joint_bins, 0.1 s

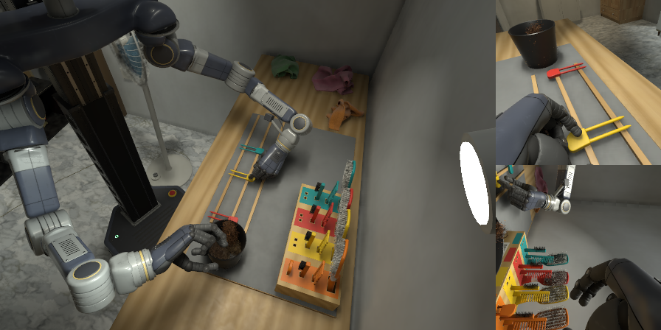R joints 28 47 -29 73 94 -74 -116, 625 -95 252, 72 51 -47, -37 86 35, 34, tips 15 22 124, 23 71 125, 6 71 125, -10 41 66, -21 39 60. L joints 57 59 -79 58 104 -93 -61, 436 263 43, -46 -19 -87, -35 94 -2, 23, tips 15 -21 124, 15 -73 125, 7 -44 74, -10 -40 66, -21 -39 60. Torso joints 581. Base. Camera 815 -242 850, -40 49 -78, 75 66 4

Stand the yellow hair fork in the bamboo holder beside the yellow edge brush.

128 128 128 128 128 128 128 91 128 128 128 128 128 128 128 128 128 128 128 128 128 128 128 124 128 129 126 128 130 129 61 128 128 128 128 128 128 128 128 128 128 128 128 128 128 128 128 128 128 128
